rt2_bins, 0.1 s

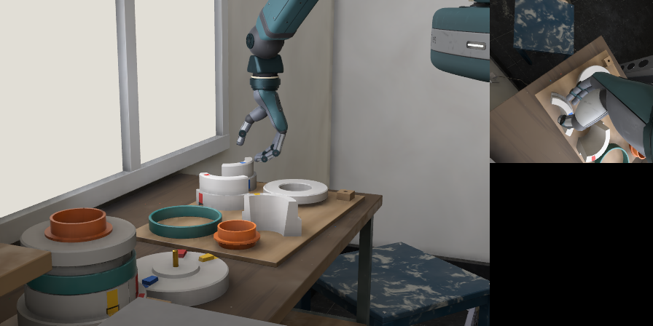R 334 -625 101, 57 -18 -80, -76 24 -60, 36, tips 15 21 124, 21 72 125, 4 73 125. Base. Camera 471 835 404, -8 -97 -22, -100 8 0

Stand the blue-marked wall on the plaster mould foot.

0 128 128 120 128 128 128 159 128 128 128 128 128 128 128 128 128 128 128 128
